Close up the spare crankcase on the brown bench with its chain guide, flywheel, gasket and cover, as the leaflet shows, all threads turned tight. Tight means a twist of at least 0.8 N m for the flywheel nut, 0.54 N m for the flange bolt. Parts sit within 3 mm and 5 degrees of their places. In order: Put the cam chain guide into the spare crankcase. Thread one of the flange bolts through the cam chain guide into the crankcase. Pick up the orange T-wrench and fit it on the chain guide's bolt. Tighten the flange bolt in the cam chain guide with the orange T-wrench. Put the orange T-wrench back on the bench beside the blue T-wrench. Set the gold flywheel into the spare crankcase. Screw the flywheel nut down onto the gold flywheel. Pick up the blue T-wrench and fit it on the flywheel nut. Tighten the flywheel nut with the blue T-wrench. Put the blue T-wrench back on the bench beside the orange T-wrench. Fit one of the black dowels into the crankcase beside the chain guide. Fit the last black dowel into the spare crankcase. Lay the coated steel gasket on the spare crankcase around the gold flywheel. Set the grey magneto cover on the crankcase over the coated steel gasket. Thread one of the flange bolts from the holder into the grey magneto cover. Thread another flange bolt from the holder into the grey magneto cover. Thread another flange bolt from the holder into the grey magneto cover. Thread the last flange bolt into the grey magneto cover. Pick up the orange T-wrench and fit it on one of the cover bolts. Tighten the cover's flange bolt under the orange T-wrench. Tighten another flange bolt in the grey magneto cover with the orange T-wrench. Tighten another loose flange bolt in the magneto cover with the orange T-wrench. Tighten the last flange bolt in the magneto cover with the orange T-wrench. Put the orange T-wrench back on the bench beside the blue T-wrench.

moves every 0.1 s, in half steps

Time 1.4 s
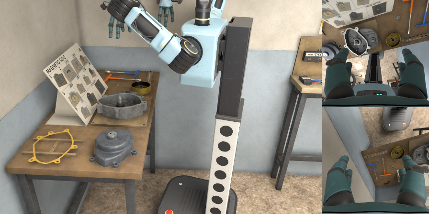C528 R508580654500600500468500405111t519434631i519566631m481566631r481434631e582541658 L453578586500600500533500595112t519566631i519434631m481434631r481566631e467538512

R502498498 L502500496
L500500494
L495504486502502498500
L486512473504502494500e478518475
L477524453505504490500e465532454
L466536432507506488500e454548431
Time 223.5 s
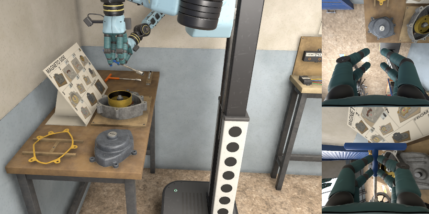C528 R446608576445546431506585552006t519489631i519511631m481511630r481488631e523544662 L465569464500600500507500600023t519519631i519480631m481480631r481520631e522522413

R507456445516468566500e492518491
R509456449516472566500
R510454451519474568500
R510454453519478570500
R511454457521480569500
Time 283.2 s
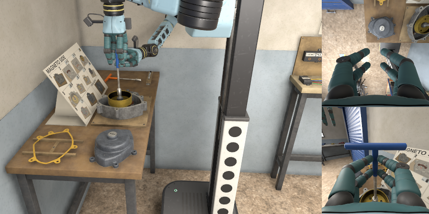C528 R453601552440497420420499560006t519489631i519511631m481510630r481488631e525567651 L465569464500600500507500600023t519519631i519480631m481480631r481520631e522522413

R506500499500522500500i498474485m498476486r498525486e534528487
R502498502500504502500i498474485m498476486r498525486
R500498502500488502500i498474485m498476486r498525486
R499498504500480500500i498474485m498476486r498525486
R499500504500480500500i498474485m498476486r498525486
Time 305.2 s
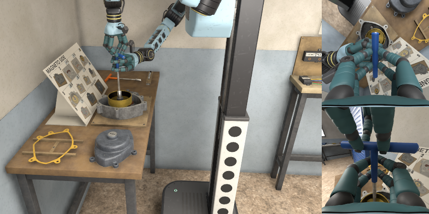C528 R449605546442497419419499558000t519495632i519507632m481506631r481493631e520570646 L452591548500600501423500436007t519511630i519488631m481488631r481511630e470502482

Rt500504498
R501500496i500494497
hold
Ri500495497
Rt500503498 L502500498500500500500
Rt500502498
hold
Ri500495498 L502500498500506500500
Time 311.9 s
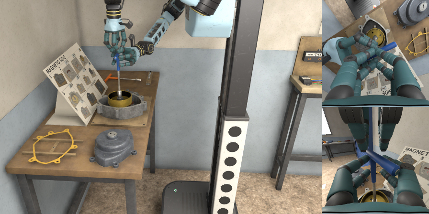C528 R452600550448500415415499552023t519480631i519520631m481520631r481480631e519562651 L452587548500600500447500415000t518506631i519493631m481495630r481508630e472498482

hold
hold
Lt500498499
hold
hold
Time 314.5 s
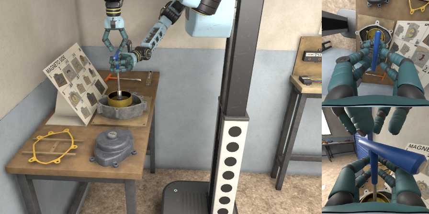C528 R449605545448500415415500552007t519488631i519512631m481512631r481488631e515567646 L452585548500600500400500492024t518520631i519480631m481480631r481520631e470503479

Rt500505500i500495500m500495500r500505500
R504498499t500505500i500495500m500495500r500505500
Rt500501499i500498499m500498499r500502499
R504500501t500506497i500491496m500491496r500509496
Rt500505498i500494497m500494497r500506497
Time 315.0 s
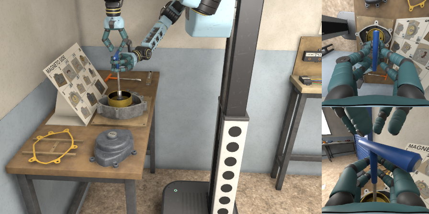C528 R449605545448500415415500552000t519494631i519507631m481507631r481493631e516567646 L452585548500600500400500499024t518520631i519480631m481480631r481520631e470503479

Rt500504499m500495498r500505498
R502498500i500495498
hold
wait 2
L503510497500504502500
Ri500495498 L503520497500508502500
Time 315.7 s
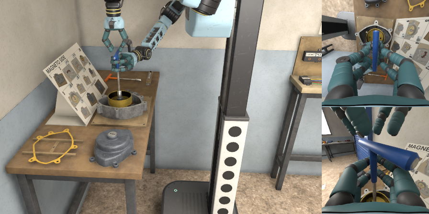C528 R449605545448500415415500552000t519494631i519507631m481506631r481494631e516567647 L452586548500600500400500500024t518520631i519480631m481480631r481520631e470503479

L503528497
Rt500503498 L503528497
Rm500496498r500504498 L503524497
Rt500502499i500496498 L503518497t500495500i500505500m500505500r500495500
hold
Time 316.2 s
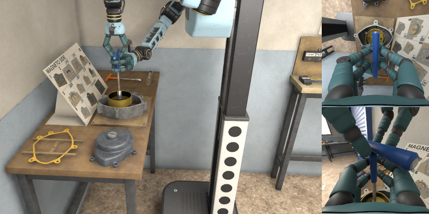C528 R449605545448500415415500552000t519494631i519507631m481506631r481494631e516567647 L452592548500600500400500502019t518517631i519482631m481482631r481518631e469506480

Li500505500m500505500r500495500
Lt500495500i500505500m500505500r500495500
Li500505500m500505500r500495500
Lt500501500i500505500m500501500r500499500
Rt500508496i500488494m500488494r500512494 Lt500492496i500514494m500514494r500486494
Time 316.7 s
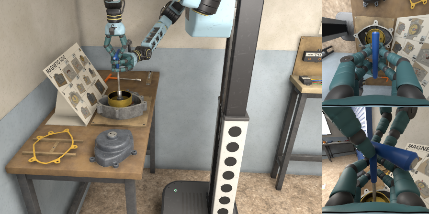C528 R449605545448500415415500552000t519494631i519507631m481506630r481494630e516567647 L452592548500600500400500502012t518515631i519487632m481486632r481514632e469506480

Rt500514493i500480489m500480489r500520489 Lt500482491i500526485m500527485r500473485
Rt500515492i500477487m500478487r500522487 L502500500500502500500t500475486i500534477m500536476r500464476
Rr500522487 L502498500500514500500t500476487
L504498499500528500500t500477488m500534478
Rt500515492m500478487 L503498497502536500500r500466478
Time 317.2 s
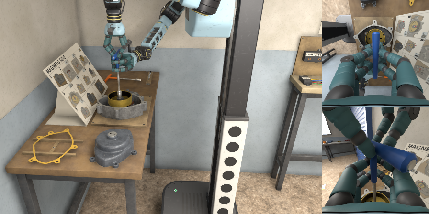C528 R449605545448500415415500552000t519495630i519505630m481505630r481495630e516567647 L452592548500600500401500512007t518512630i519489631m481488631r481512631e469507480

L503498497502538500500
L502498498500528500500
hold
hold
hold
hold
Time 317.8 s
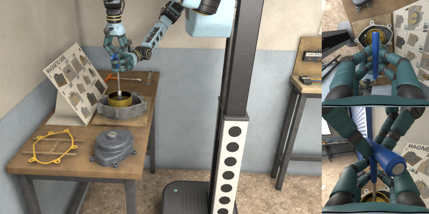C528 R449605545448500415415500552000t519495630i519505630m481505630r481495630e516567647 L452592548500600500404500527007t518512630i519489631m481489631r481512631e469508479

hold
L503496497
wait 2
L504496499500514500500
L504496499500528500500
L503496497502538500500
L503496497502540500500
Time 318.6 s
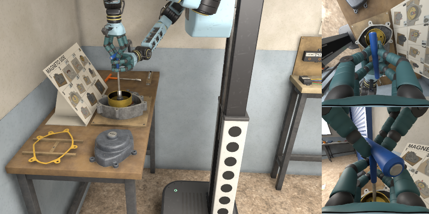C528 R449605545448500415415500552000t519495630i519505630m481505630r481495630e516567647 L452592548500600500408500540008t519510629i519486631m481490630r481514631e468508479

L503496497500530500500t500481489i500535476r500464476
Lt500482490m500530479
hold
Lt499483491i500537476m500528481
hold
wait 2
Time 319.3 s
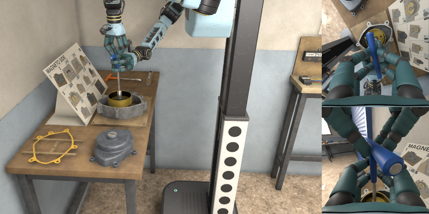C528 R449605545448500415415500552000t519495630i519505630m481505630r481495630e516567647 L452592548500600500412500547008t519509629i519485631m481492630r481516632e468509479

hold
L504492499
hold
Li500537475r500461474
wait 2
L504492499502514500500
L504492499502524500500
L504492499500530500500t499484492m501527482
L504492499500530500500
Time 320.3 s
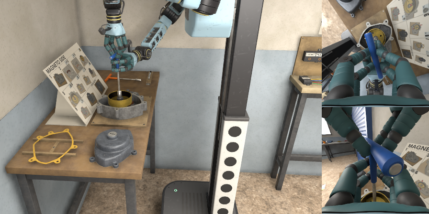C528 R449605545448500415415500552000t519495630i519505630m481505630r481495630e516567647 L452592548501600500415501553008t519508628i519484631m481493629r481517632e468509479

L504492499500524502500
hold
Lt499487493i501540474m501525483r501459473
hold
hold
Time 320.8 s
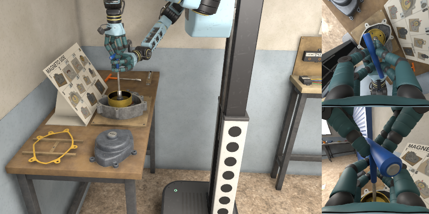C528 R449605545448500415415500552000t519495630i519505630m481505630r481495630e516567647 L452592548500600500419500559008t519507628i519483632m481494629r481518632e468509479

L504492499500484500500t499487494i501540474m501524484e502492502
L504492499500460500500e503488503
L504492499500442500500i501540474m501525484e503486505
L503492497502438500500t498485492i501540472m501526483r501459471e503488503
L503492497502454500500t499483491i501538473m501528482r501460471
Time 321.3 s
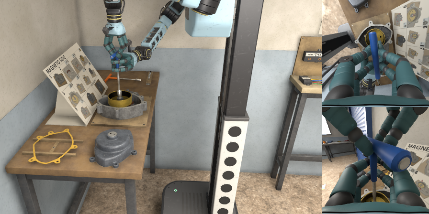C528 R449605545448500415415500552000t519495630i519505630m481505630r481495630e516566647 L452592548500600500406500533007t519510630i519487630m481491630r481514631e469507480

Li501536474m501528482r501461472
L503496497
L502492498
L502486498
L503484497
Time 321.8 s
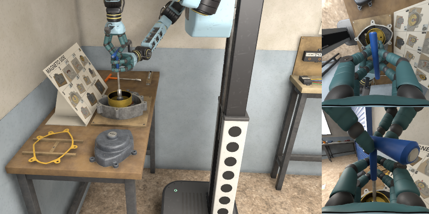C528 R449605545448500415415500552000t519495630i519505630m481505630r481495630e516567646 L452591548500600500403500523007t518511630i519488630m481491630r481514631e469506479

L503482497
Rr500522487 L503484497
L503486497
L504490499
hold
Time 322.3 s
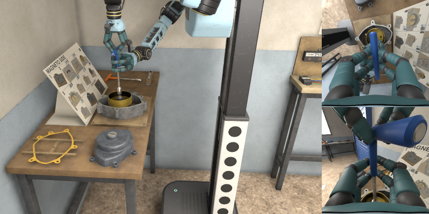C528 R449605545448500415415500552000t519495630i519505630m481505630r481495630e516567647 L452588548500600501403500523007t518511630i519488630m481491630r481514631e469505479

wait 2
Rt500509496i500486493m500486493r500514493
Rt500502499i500496498m500497498r500504498
Rt500501500i500497499m500498499r500502499 L501498496i501536475m501528483r501461472
Ri500497499 L501500496
hold
Ri500497498
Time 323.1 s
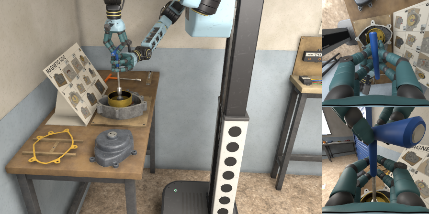C528 R449605545448500415415500552000t519494631i519507631m481506630r481493630e516567647 L452588548500600500403500523007t518511630i519488630m481491630r481514631e469505479

hold
hold
Rt500500499i500498499m500499499r500501499 L504498499500466500500
Rt500494500i500505500m500505500r500495500 L504498499500430500500
Rt500487501i500512501m500513501r500488501 L503498497500404500500
R504498499t500486501i500514501m500514501r500486501 L502498498500396500500
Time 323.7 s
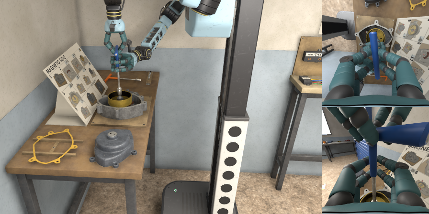C528 R449605545448500415415500552006t519488631i519511631m481511631r481489631e516567647 L452588548500600500400500492007t518511630i519488630m481491630r481514631e470504479

R507492503t500491500 L502496498500394500500
R510486508i500505500m500505500r500495500 L502496498500394500500
R511482512 L504496499500394500500
R513480514 L504498499500400500500i501536475m501528483r501461471
R513478514m500499500 L504498499500430500500i501536475m501528483r501461471
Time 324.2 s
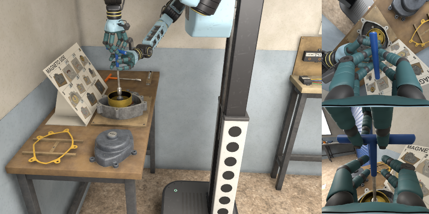C528 R450603547448500415415500552025t519479631i519521631m481521631r481479631e517565649 L452588548500600500434500425007t518511630i519488630m481491630r481514631e471500481

R513480514t500501500i500499500r500501500 L502498498500462500500i501536475m501528483r501461472
R508486509 Li501536475m501528483r501462472
R505492503
Li501536475m501528483r501461472
Li501536475m501528483r501461472
Li501536475m501528483r501462472
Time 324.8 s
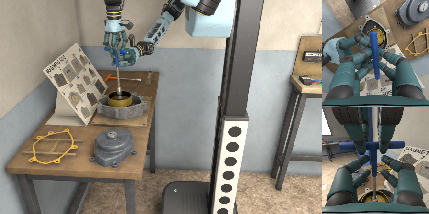C528 R452600549448500415415500552023t519480631i519520631m481520631r481480631e519563651 L452588548500600500447500415007t518511630i519488630m481491630r481514631e471500482

Li501536475m501528483r501462472
Li501536475m501528483r501462472
Li501536475m501528483r501461472
L502496498i501536475m501527483r501461472
R506498499 L499496496i501536475m501527483r501462472
L497496497i501536475m501528483r501461471
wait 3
R504500499t500505500i500495500m500495500r500505500 L502498500t499484492i501534477m501526484r501464474
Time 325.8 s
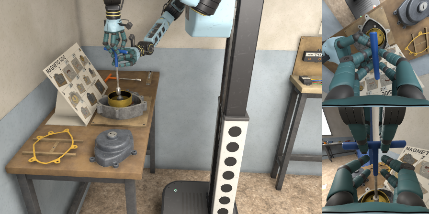C528 R452600550448500415415500552023t519480631i519520631m481520631r481480631e519563651 L451588548500600500447500415007t518511630i519488630m481491630r481513631e471500482

R506500501 Lt499486493i501531480m501523487r501466477
Rt500505500i500495500m500495500r500505500 Lt500488495i501529483m501520490r501468480
Rt500505500i500495500m500495500r500505500 Lt500489495i501527484m501519490r501470481
Rt500505500i500495500m500495500r500505500 Lt500489496i501526485m501518491r501471482
Rt500505500i500499500m500499500r500505500 Lt500490496i501525486m501518491r501472483
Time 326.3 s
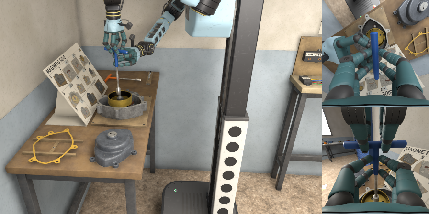C528 R453600550448500415415500552010t519488631i519514632m481514632r481487631e519562652 L452588548500600500447500415007t518511630i519488630m481490630r481513630e471500482

Rt500501500r500505500 Li501525487m501518492r501473484
Rt500503499i500494498m500494498r500504499 Lt500490496i501524487m501517492r501473484
Rt500508497i500484494m500484494r500511495 Li501524487m501517492r501474484
Rt500513494i500477489m500476489r500518490 Lt500491496i501523487m501517492r501474485
Rt500515493i500476488m500476488r500521488 L502498498t500495499i501512495m501509497r501486494
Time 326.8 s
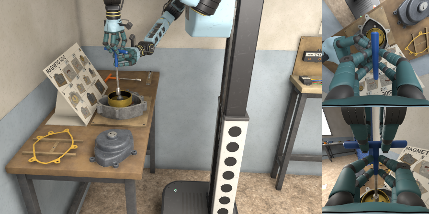C528 R453600550448500415415500552007t519490631i519513631m481513631r481490631e519562652 L451588548500600500447500415007t518511630i519488630m481489631r481512630e471500482

Lt500499500i500499500m500501500r500500501
Lt500502500i500498500m500498500r500502500
Lt500504500i500496500m500496500r500504500
Lt500506500i500495500m500493500r500505500
Lt500506500i500495500m500493499r500506500
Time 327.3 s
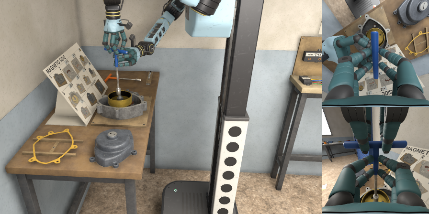C528 R453601550448500415415500552006t519490631i519512631m481512631r481490631e519562652 L451588548500600500447500415016t518516631i519484630m481485631r481517631e471500482

Li500497500m500495499r500503500
Lm500498500
L503498497
L503496497
L503482497
L503462497
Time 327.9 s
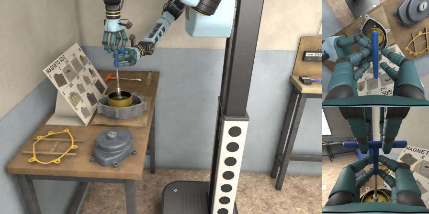C528 R453601550448500415415500552006t519490631i519512631m481512631r481490631e519562652 L451588548500600500447500415023t518520631i519481631m481480631r481520631e471499482

L505450487500510500500
L507446466500530500500
R503494497 L511452436500560500500
R503488495 L514460405500588500500e520486404
R501480496 L517468380500610500500
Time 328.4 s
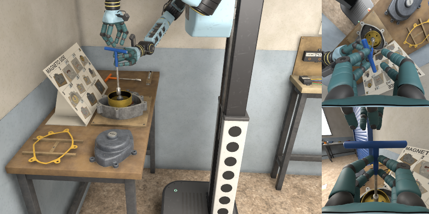C528 R453600550448500415415500552006t519490631i519512631m481512631r481490631e520562652 L452577540500600501425500433023t518520631i519481631m481480631r481520631e474495471

R501470496 L520474365500622500500
R502470498 L523478360498628500500
R503478497 L524484358498632500500
R504488499 L526486355498632500500e572534370
L528488355498632498500
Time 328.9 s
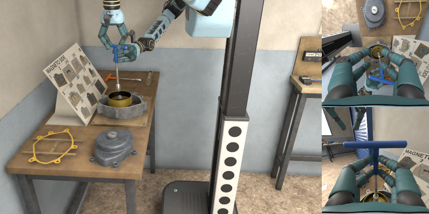C528 R453595550448500415415500552006t519490631i519512631m481512631r481490631e520561653 L456573511499600501402499519023t518520631i519481631m481480631r481520631e485499441

L528490355498632498500
L528490355496632499500
L528492357496630501500
L530494363498626500500
R502498500 L530494373498614500500
